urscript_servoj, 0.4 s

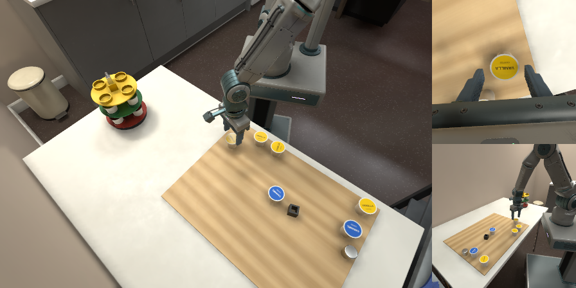R joints -31 34 -50 136 53 32 -20, 398 -77 78, 0 0 -100, -68 -73 0, 62. Torso joints 484. Base. Camera 862 5 743, -52 -16 -84, -26 97 -3
servoj([-0.5358, 0.5988, -0.8772, 2.3668, 0.9336, 0.5661, -0.3476])
rq_move(110)
set_torso([0.484])
set_base([0.000, 0.000, 0.0000])

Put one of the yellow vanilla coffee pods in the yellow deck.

servoj([-0.4407, 0.6526, -0.7603, 2.3678, 1.0466, 0.5001, -0.4455])
rq_move(124)
